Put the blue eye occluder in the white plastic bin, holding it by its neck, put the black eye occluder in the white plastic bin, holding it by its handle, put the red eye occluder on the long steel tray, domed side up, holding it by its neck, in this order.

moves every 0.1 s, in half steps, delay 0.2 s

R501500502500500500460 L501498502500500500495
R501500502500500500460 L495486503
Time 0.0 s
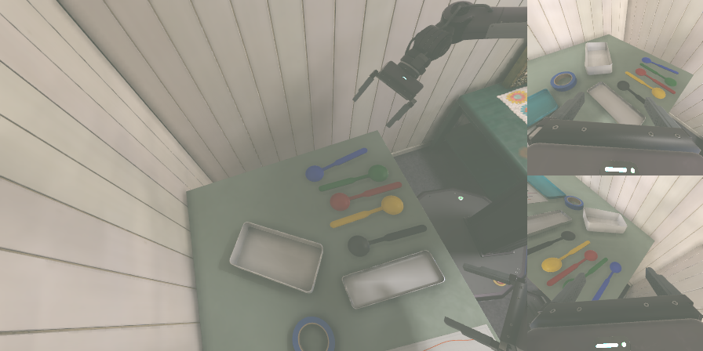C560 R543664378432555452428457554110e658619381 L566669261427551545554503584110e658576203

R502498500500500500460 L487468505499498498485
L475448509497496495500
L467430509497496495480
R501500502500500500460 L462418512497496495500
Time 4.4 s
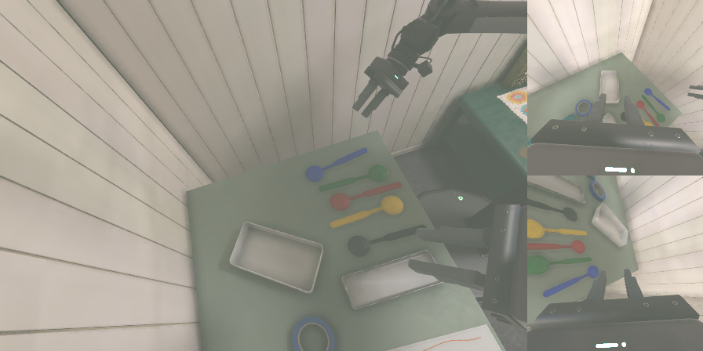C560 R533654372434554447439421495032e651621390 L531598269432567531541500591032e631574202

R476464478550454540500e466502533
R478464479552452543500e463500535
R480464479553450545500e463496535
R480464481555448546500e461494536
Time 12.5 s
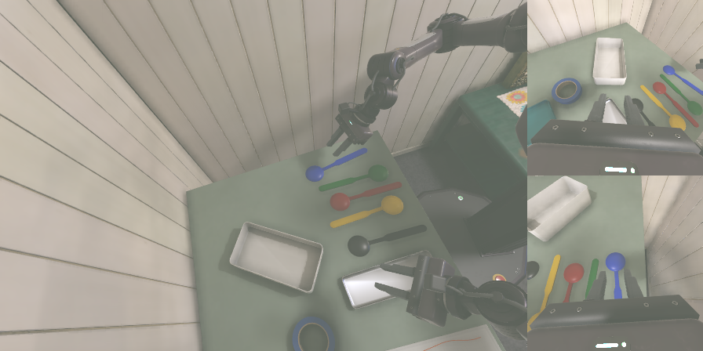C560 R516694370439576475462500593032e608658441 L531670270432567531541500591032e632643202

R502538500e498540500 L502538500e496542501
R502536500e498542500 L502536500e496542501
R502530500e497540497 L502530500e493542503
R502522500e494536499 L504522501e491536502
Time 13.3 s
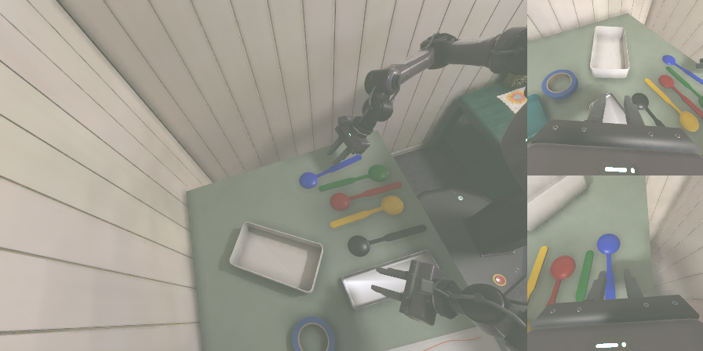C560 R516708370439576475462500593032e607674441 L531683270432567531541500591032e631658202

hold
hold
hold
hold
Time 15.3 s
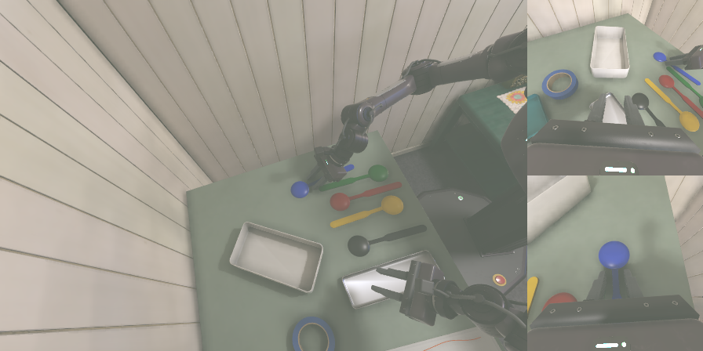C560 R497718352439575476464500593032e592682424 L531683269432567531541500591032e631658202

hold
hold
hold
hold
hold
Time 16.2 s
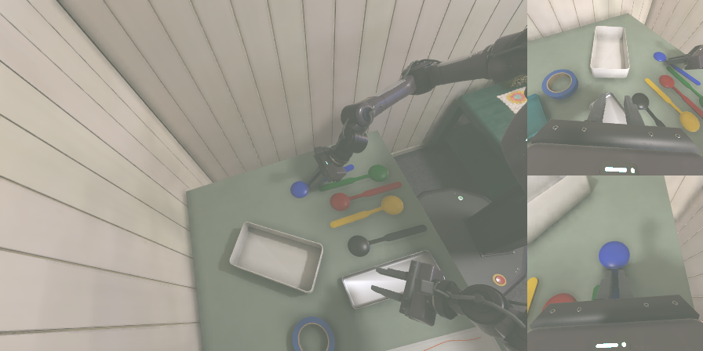C560 R497718352439575476464500593011e592682424 L531683269432567531541500591032e631659202

R502444500e479496483
R502450500
R501460502
R501476502
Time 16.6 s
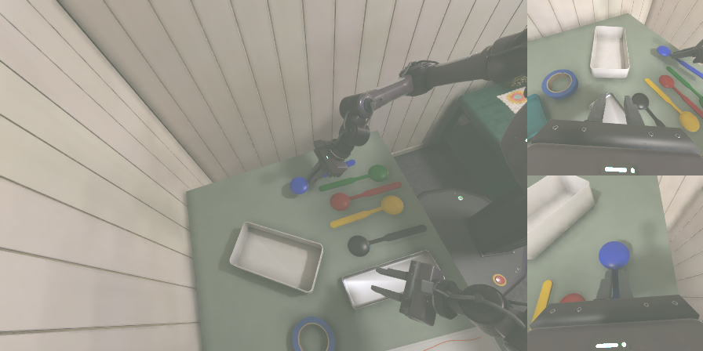C560 R497707352439575476463500593011e589682422 L531683269432567531541500591032e631659202

hold
hold
hold
R491500494500506500500
R478502487500514500500
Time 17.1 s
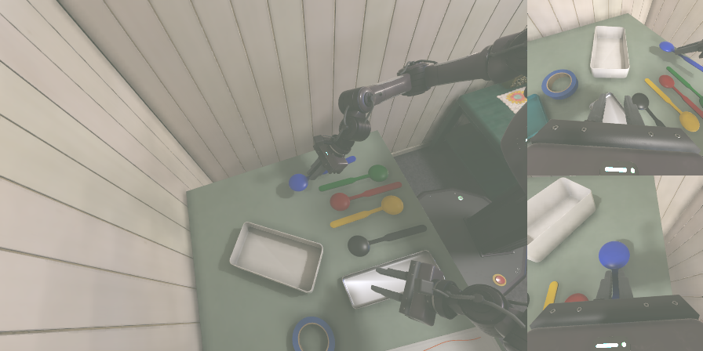C560 R497703353439575476464500593011e587680421 L531683270432567531541500591032e631659202

R467504482500522500500
R460502478500528502500
R454504475500532502500
R449504472500534500500
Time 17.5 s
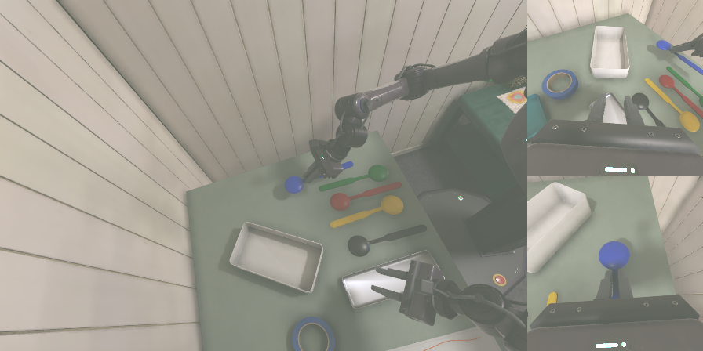C560 R492704350437576482473500596011e583680416 L531683269432567531541500591032e631659202

R447504471500534500500
R449504472500536502500
R452506475501534502500
R456508478501530502500
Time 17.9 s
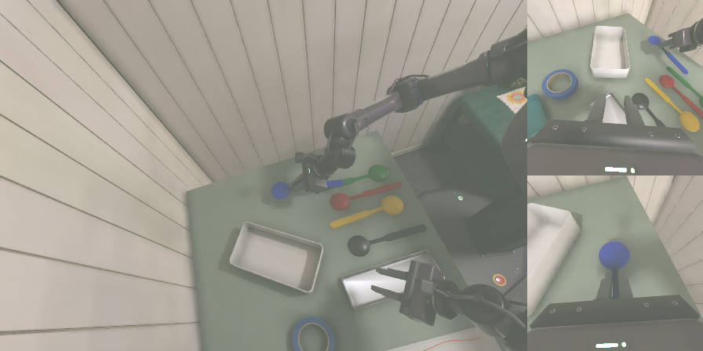C560 R481706343435576498497500600011e575678403 L531683269432567531541500591032e631659202

R462518479500526502500
R469530485498522500500
R481536492500514500500
R492536498500506502500
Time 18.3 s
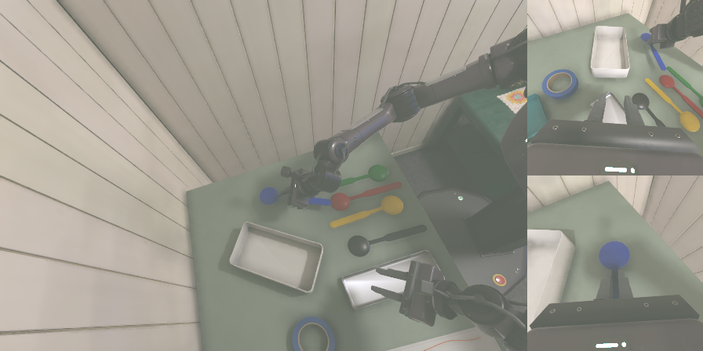C560 R470709338436575514521500598011e568672390 L531683269432567531541500591032e631658202

R500528502
R501520504500502500513
R502510500500500500500
hold
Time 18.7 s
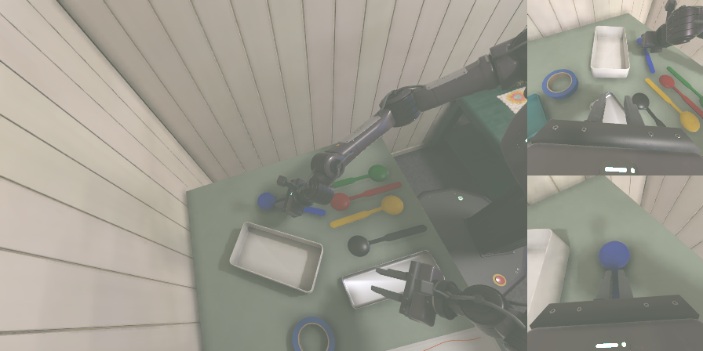C560 R467716336437575518528500596011e567670386 L531683269432567531541500591032e631659201

R503498503
hold
hold
hold
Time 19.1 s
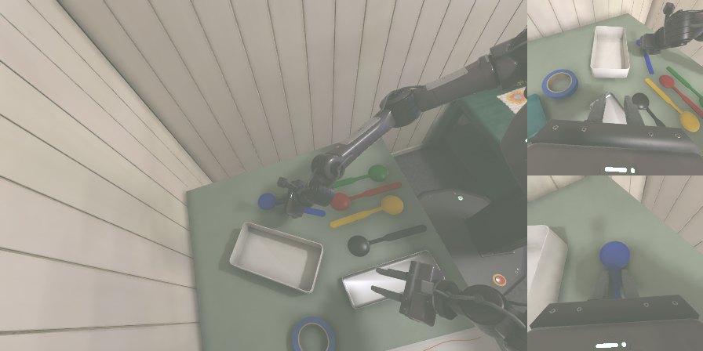C560 R467718336437575518528500596024e567670386 L531683269432567531541500591032e631659202

R501478502 L490502518500498500500
R501454502500500500505 L473506537
R503434513498498500500 L458512556498496500500
R506424528500494500519 L449514568
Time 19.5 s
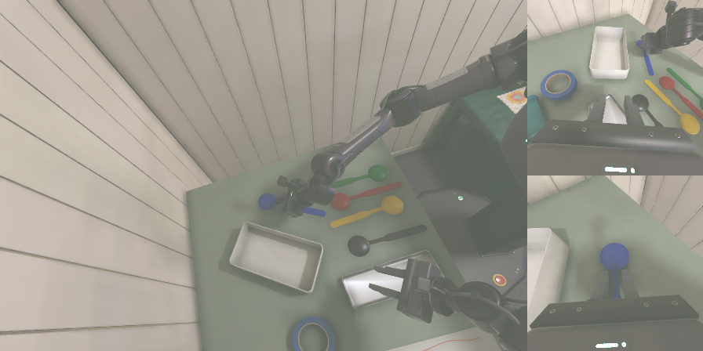C560 R468714336437575518528500596024e567670386 L529684272432567530541500591032e629660203

R509436558500486500500 L445514578498496500500
R515456579500480500534e522524563 L443514579500494500500
R518468592500478500500 L440516581500494500500
R517472594500476500520 L441516579500494500500
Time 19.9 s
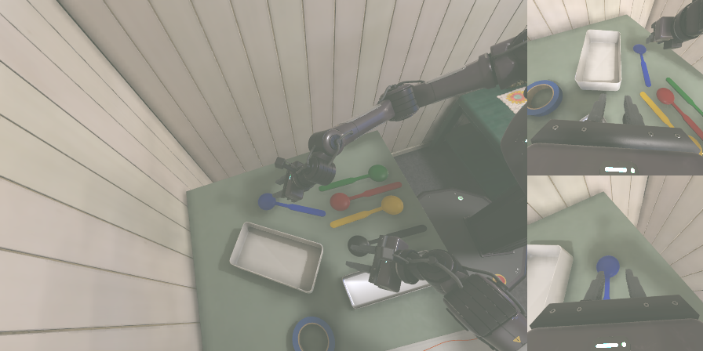C560 R469701345435575513520500598045e567671392 L517687286432567528538500593032e611670214

R517474594500476502500 L441516577500494500500
R517476594500476502514 L441516577
R517478588500476500500 L441514577500496500500
R516478582500478500510 L441516577500494500500
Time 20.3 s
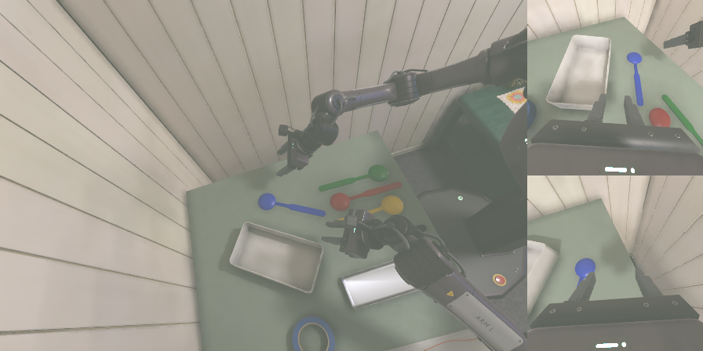C560 R472695365433574501502500600080e574675407 L503691304431568525534500594032e595673229

R514480571500482500500 L440518574500494500500
R513484560500486500505 L440520572500494502500
R510486543500488500500e512494521 L442526565501494502500
R509488531500492500500 L444534555502496500500
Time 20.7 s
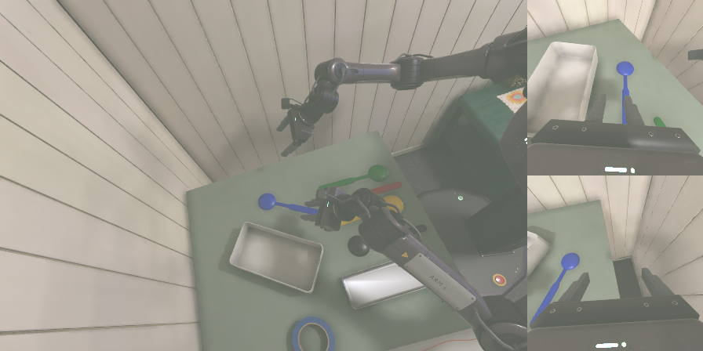C560 R475691383434574491487500599101e580673421 L489695321431569522531501595032e584671245

R507494516 L452538538
R503496503502498500500 L461538526501498502500
L471534512
R501496496500500500500 L481526504
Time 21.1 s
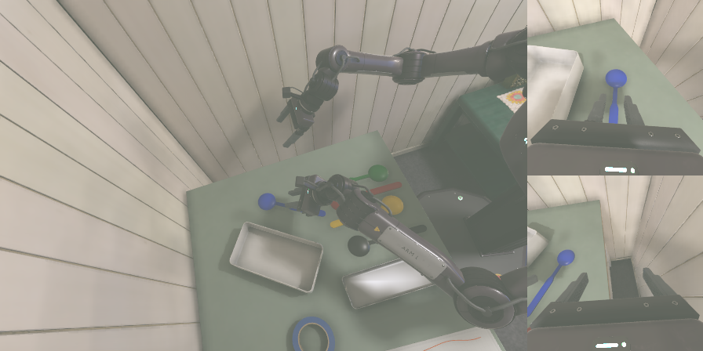C560 R476689389434574487482500598101e583672425 L477703333430569520529501596032e578667259

L492514500
R502498499
hold
hold
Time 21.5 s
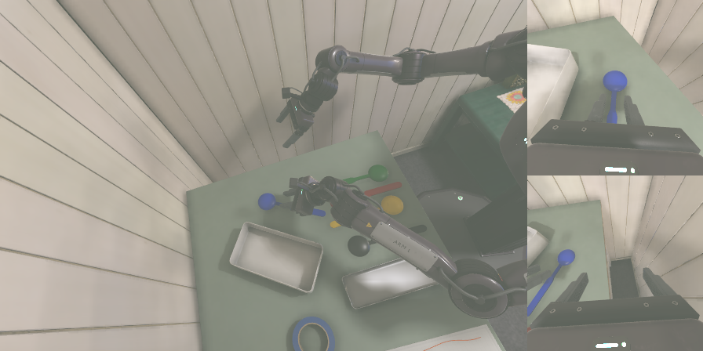C560 R476689389434574487481500598101e583672425 L473708335430568520528501596032e576666263

hold
hold
L503498497
R503496497 L503498495
L503498495
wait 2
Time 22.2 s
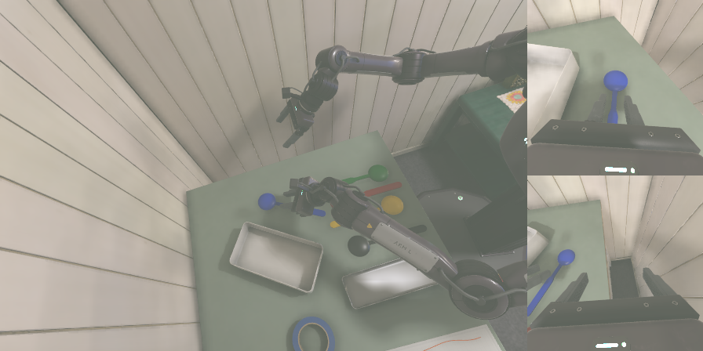C560 R476689388434574487481500598101e583672425 L473708334430568520528501596032e576667263

R502498499 L496510501
L487522503
L483528502
L483528504
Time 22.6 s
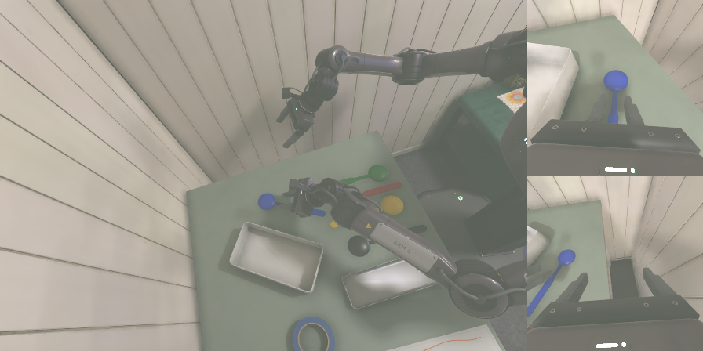C560 R476689388434574487481500598101e582672425 L472710334430568520528501596032e576667263

L485526503500502500500
L489520502
L494512501
L498508501502500500500
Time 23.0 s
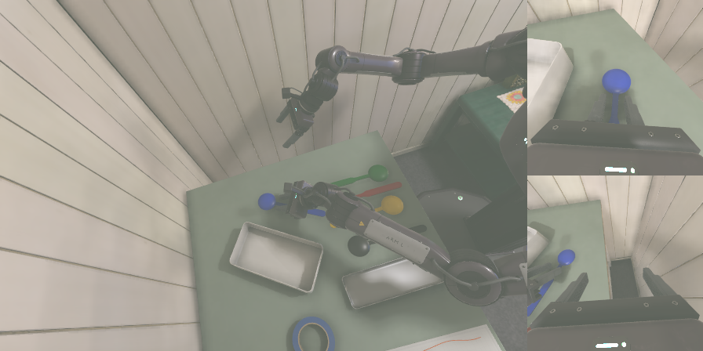C560 R476689388434574487481500598101e582672425 L468717335430568521529501596032e576666268

L500504498
hold
hold
L503502497500500500468
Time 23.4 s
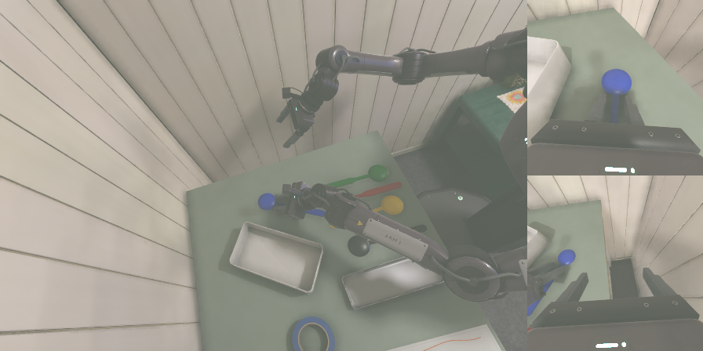C560 R476689388434574487481500598101e582672425 L467718336430568521529500596032e575666270

hold
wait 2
L502502499
hold
L502500500
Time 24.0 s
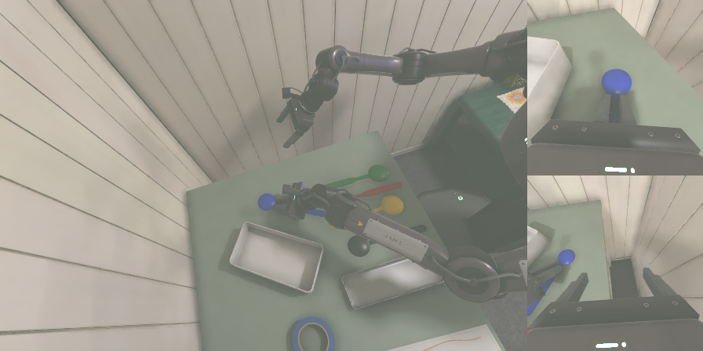C560 R476689388434574487481500598101e582672425 L467718336430568521529500596011e576666270

L502484499
L502466499
L502448499
L504442499e494486501
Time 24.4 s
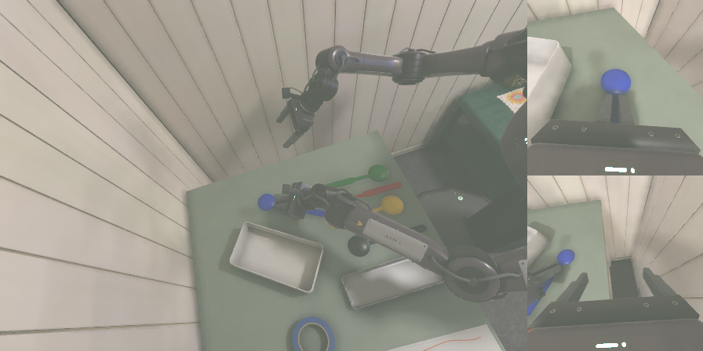C560 R476689388434574487481500598101e582672425 L467717336430568521529500596011e575665270

L504448499e495490505
L502460499
L500476498
L502490499
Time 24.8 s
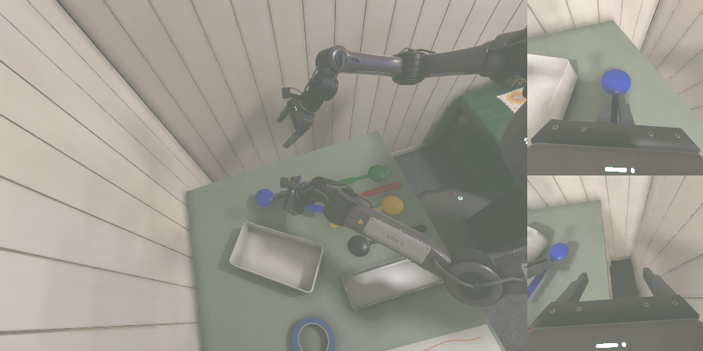C560 R476689388434574487481500598101e583672425 L467706336430568521529500596011e574663268

hold
hold
L501482488498500500500
L500464475
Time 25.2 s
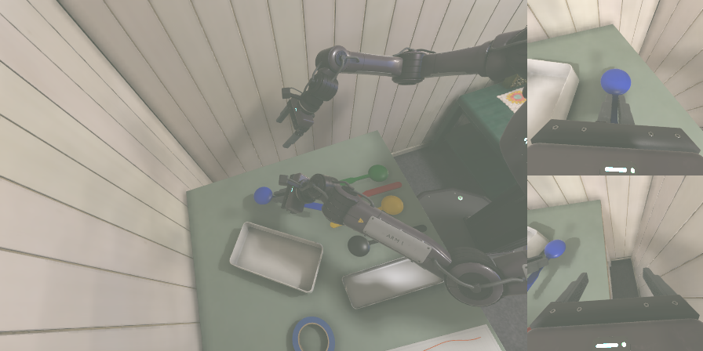C560 R476689388434574487481500598101e582672425 L467703336430568521529500596011e574662268

L496450456496500501500
L492450437493500503500
L489460422491500502500
L488474411489500504500
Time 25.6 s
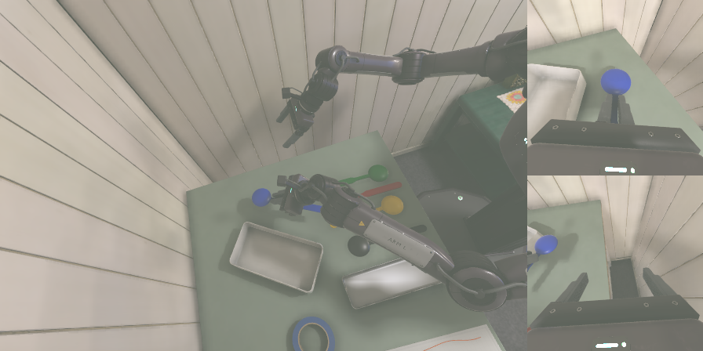C560 R476689388434574487481500598101e583672425 L466697331430568520529502596011e573660265

L487484405489500504500
L487494405489500504500
L486498409489498504500
L489502415491500502500
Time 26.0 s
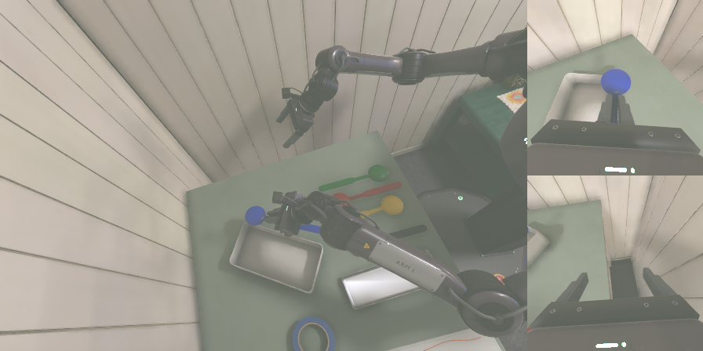C560 R476689388434574487481500598101e583672425 L463691312428568514529510595011e574657255

R502498499 L490504426493500503500
L494504439493500503500e508506483
L496506456493500503500e504504491
L497508469
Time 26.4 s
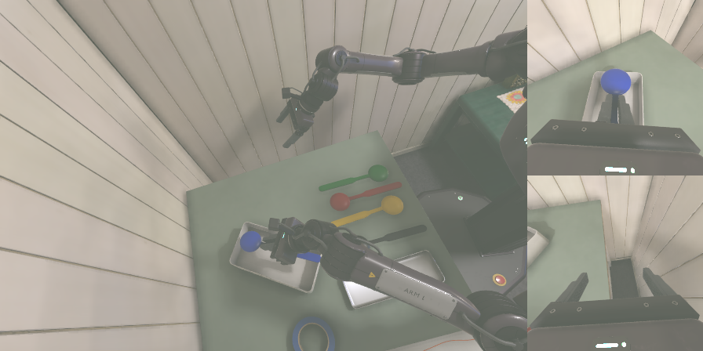C560 R476689388434574487481500598101e583672425 L460692294427567510528517594011e576656246

L500504482
hold
hold
hold
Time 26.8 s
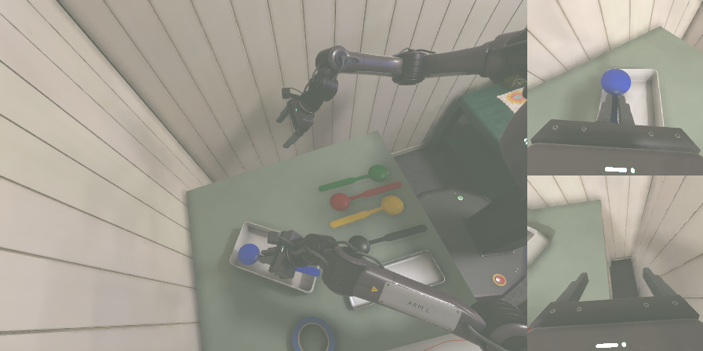C560 R476689388434574487481500598101e582672425 L459693286426567508528521594011e577656243

hold
hold
L502498500
L504498501
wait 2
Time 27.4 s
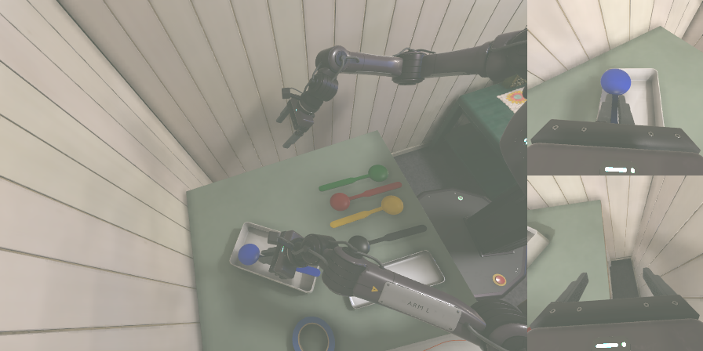C560 R476689388434574487481500598101e582672425 L459693287426567508528521594011e577656243

L502498499
L500500500
L487506503
L476518507
L476536507
